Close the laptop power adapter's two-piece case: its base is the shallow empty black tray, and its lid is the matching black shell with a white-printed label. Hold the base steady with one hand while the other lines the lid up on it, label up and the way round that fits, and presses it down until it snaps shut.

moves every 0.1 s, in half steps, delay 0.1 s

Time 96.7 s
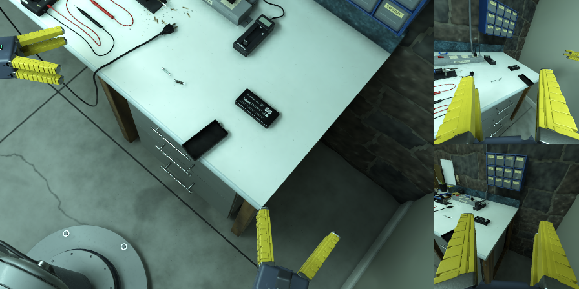C569 R548704289534507594594498466110e458750224 L421713387599507514516466407110e279689382

hold
R500506510497496500500 L509504494502498501500
R498514526491490498500 L524510485502496504500
R496524545485484496500 L542518477501494508500
R494530558482478494496 L554526471502490511496
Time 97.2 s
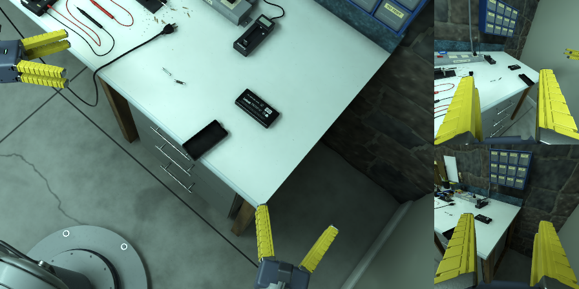C569 R548707295528512595596495472110e462749222 L426715384598510517519468407110e286687386

R492534567479476494500e554484488 L564530465502488514500
R493536570478474496500e563482492 L566532462504488515500
R492538571478474496500e569478494 L566532462504488515500
R494538571476472495500e572474497 L566534459504488515497
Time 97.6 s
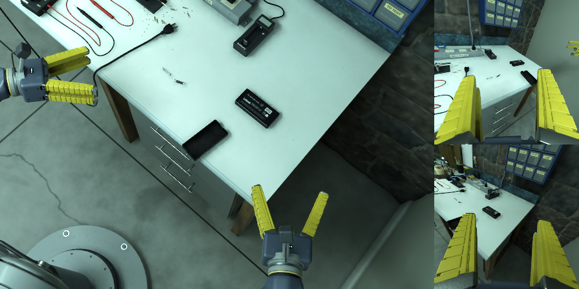C569 R546715310510526596599489492106e475745220 L440722376595519526530473409106e307690393

R493536572476472495500 L564532461504488515500
R493536572476474495496 L566532462504486515500
R493538570476474495500 L567530460502486514500e615528493
R494538571478472493494 L567532460502488514496e612524487
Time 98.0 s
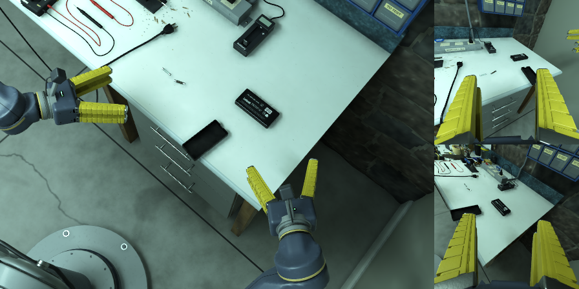C569 R545722324495541591598486512106e487740221 L453728368590527534540478411103e325694394

R493536572478472493500 L566532462504488515500e611524478
R494536571476474495496 L566530462504488515500e609524471
R494536571476474495500 L567530460505488514500e608522466
R494536571478474493500 L566532462503488512497e604518461
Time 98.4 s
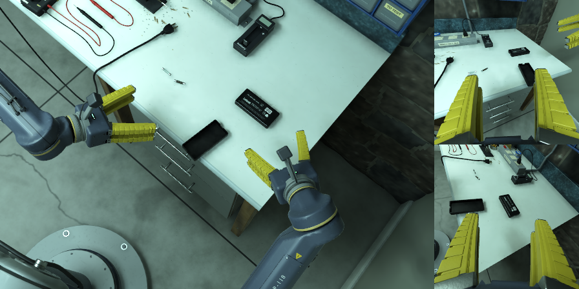C569 R543730340479556580593486535099e505732229 L468735360583535543550485415099e350700389

R494536571478474493500 L564532461502488514500e604516455
R494536571476474495497 L564530461502488514500e600512450
R494534571476474495500 L564530461502488514500e597510448
R494534571479474494500 L563530462502488514497e590508443
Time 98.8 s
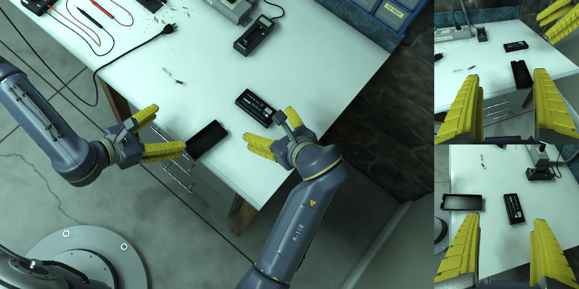C569 R542739355467570563583490555096e519723243 L482742351575542551559493419097e372704380

R494534568479474494500 L554524468503490512500e577506448
R495534566478474493500 L542518474503492510500e558502456
R496528559482478494500 L525512484501496506500
R497522548485484496497 L510506493
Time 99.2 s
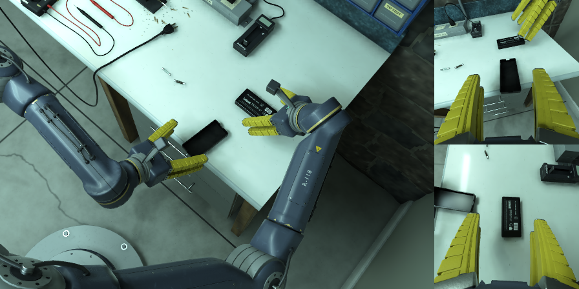C569 R541746370459580544570497571096e527712265 L493747345568546557565500424094e389705368

R497514528490490497500
R499504512 L500500500500500500500
hold
hold
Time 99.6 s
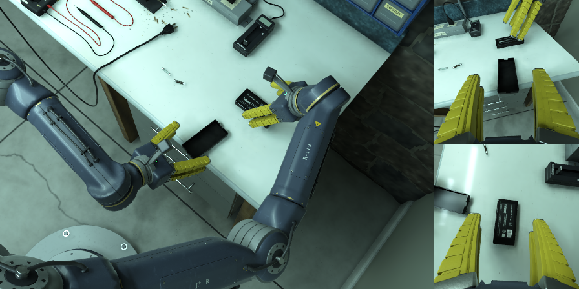C569 R540748375458583536565500576093e528707276 L494747344567547557565500424094e390705367

hold
hold
R495512504 L502510504
R491522506 L507522508
R490530507 L508530509
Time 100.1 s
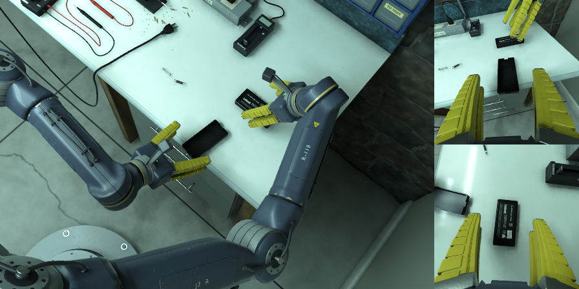C569 R540750375458583536565500576093e528708276 L494749345567547557565500424094e390706367

R492532507e484518508 L508532506e497512490
R494530505 L505528504
R496522502 L502520501
L500510500
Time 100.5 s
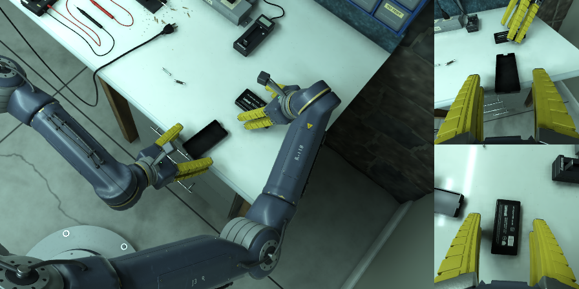C569 R538757377457583536565500576093e525711278 L496755346567547557565500424094e389709364

hold
hold
R500500500500500500460 L500500500500500500460
R500502500500500500460 L500500500500500500460
R500500500500500500460 L500500500500500500460
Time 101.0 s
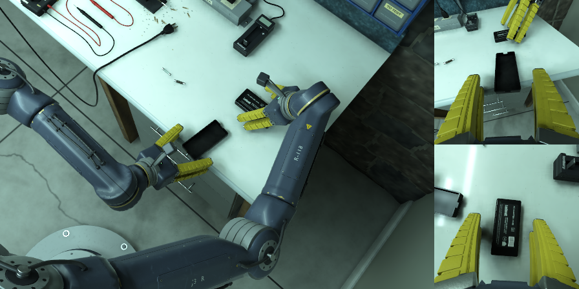C569 R538757377458583537565500576093e524711278 L496756346567547558565500424094e389710364

R500500500
R500500500500500500460 L500500500500500500460
R500500500500500500463 L500500500500500500470
hold
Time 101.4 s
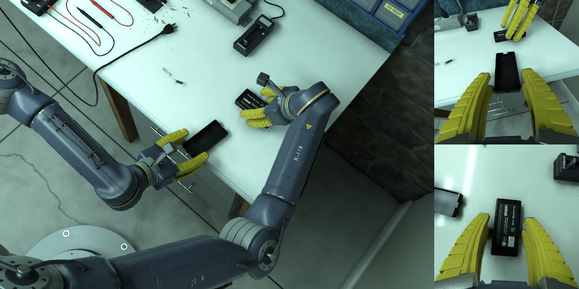C569 R538757377458583537565500576054e524711278 L496756346567547557565500424055e389710364

hold
hold
hold
hold
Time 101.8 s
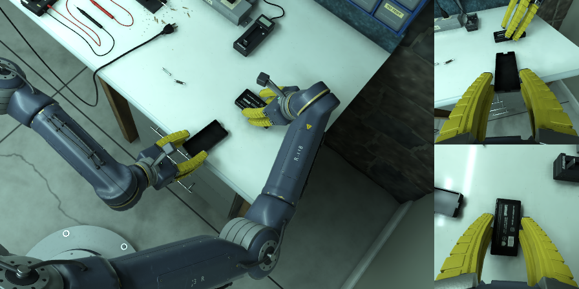C569 R538757377458583537565500576052e524711278 L495756346567547557565500424051e389710364

hold
R500500500 L500500500500500500490
R501492498 L500496500
R505480496 L500492500
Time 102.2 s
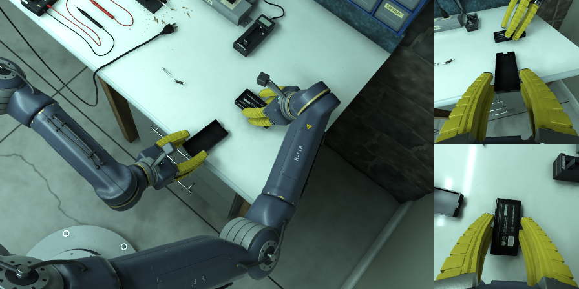C569 R538757377458583536565500576051e524711278 L495756346567547557565500424051e389710364

R508468493 L500488500
R508466493 L500488500
R505478496
hold
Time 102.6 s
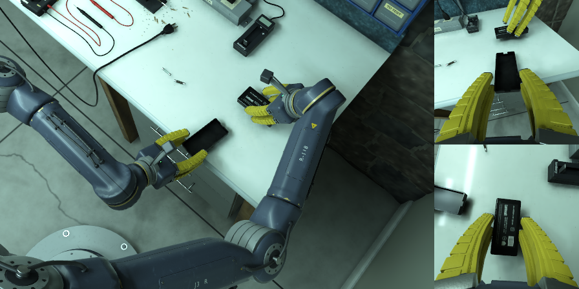C569 R539751375458583537566500575051e527709276 L495753346567547557565500424051e389709364

hold
hold
R498496496500492500500 L504500505500508500500
R494492491500482500500 L508500513500516500500e482490524
R494488485500474500500 L510500520500524500500e471486536
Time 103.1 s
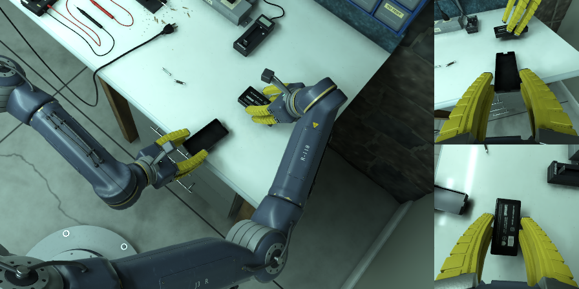C569 R539750375456583535562500578051e528706277 L496753347569547555562500422051e387708367

R492488481500468500500 L512500524500532500500e463484540
R492486481500464500500 L514500525498536499500e460482543
R492486481499462502500 L515500526498536499500
R493486480499462502500 L515500526500536500500
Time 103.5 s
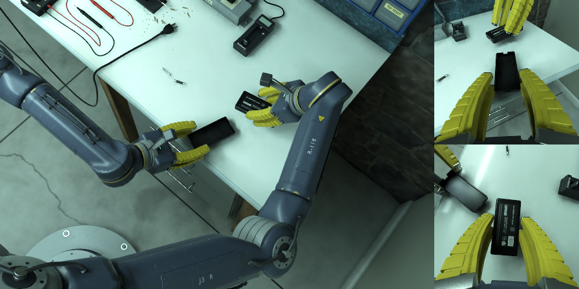C569 R538748371450583525545500590051e531702278 L498754351579547540546500411051e382705373

R491484478500464500500 L512500527500536500500
R490486480498464499500 L510502523498532499500e482468531
R492486481500462500500 L510506520498526499505e498456529
R492486481499462502500 L506510515500518500500e506464519
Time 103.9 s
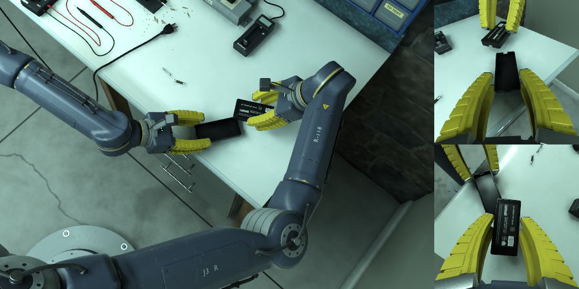C569 R536745367445583510518500598051e534694281 L501754357586546519522500402051e376700380

R493486480499466502500 L504510508500510503500e504484508
R494488485498472499500 L500506503e500496503
R496492489498478499500 L500502500500502500500e500498500
R498496493500488500500 L500500500
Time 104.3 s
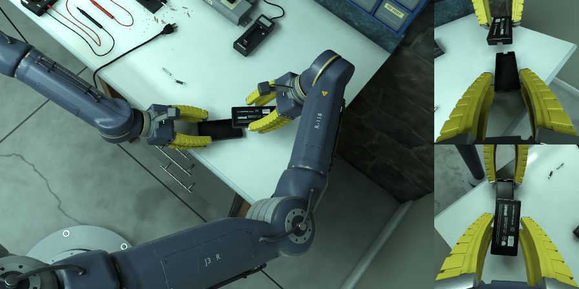C569 R534742363445583496493500600051e536688285 L502756359587547512513500401051e377695383

hold
hold
hold
hold
hold
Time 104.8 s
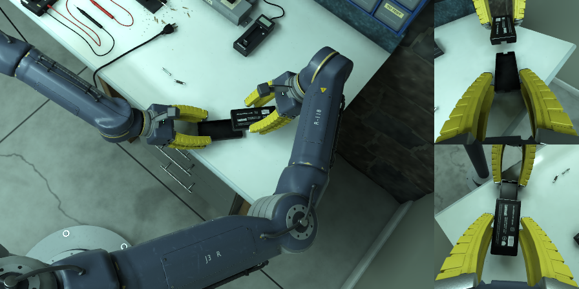C569 R534741362445583493487500599051e537687286 L503756359588547511512500401051e377695383

R490510500
R480522500
R470536497e486534492
R462540497
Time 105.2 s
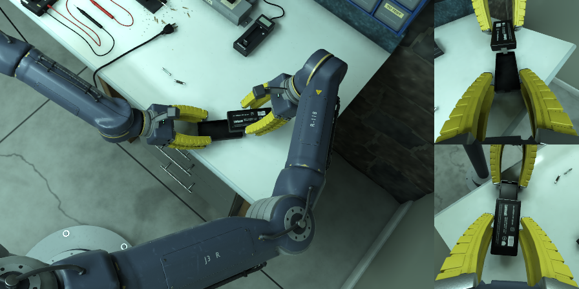C569 R531745362445583493488500599051e536689285 L502756359588547511512500401051e377695383

R458536496
R458528496
R461518496502498501500
R464510495
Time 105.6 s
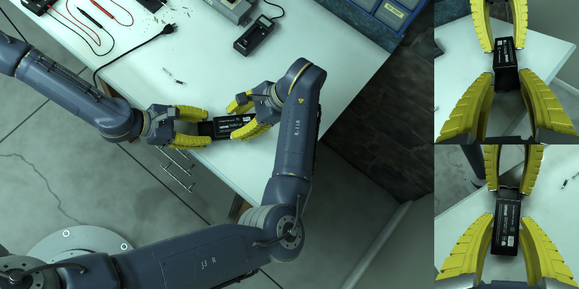C569 R522752361445583493487500599051e533696283 L502756359588547511512500401051e377695383

R465504496
R468500496
R474500495
R481500496
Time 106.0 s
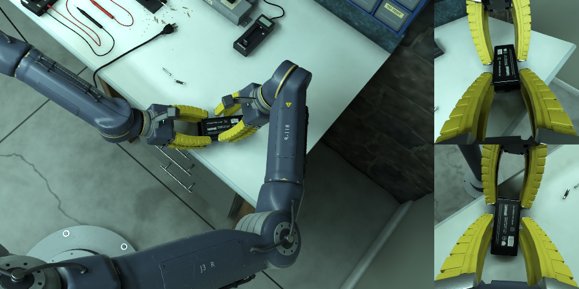C569 R515753360445583493487500599051e532700280 L502756359588547511512500401051e377695383

R490502500
R497504500
R497510500
R496516499e490514500
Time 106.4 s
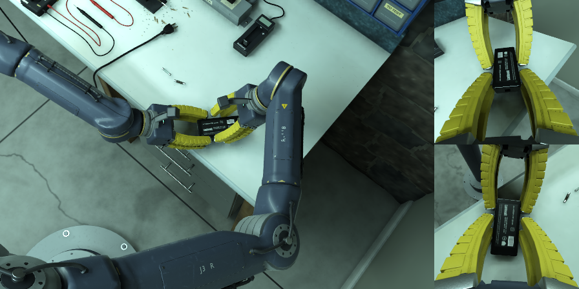C569 R513753360444583493487500599051e531701279 L502756359588547511513500401051e377695383

R494522498
R494528498
hold
hold
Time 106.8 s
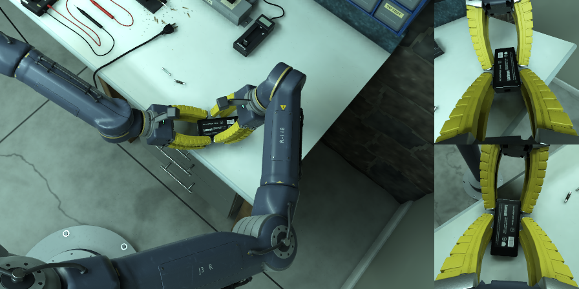C569 R513754360445583493487499599052e531702279 L502756359588547511513500401051e377695383

R496514499499500502500
R500504500
R500498500
R500492500
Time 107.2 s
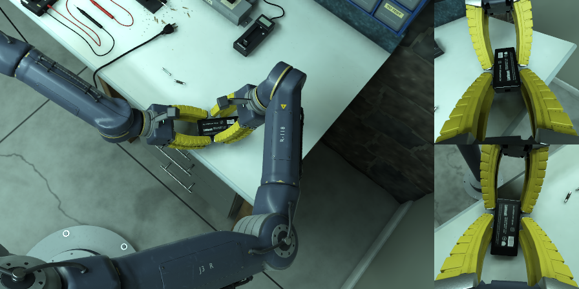C569 R513753360445583493487500599051e531702279 L502756359588547511513500401051e377695383

R500492500
R499494502
hold
hold
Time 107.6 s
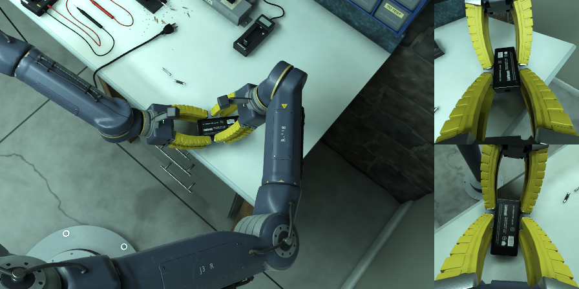C569 R513752360445583493487500599051e531701279 L502755359588547511513500401051e377695383

R500500500
R500504500500500500519 L500502500500500500518
hold
hold
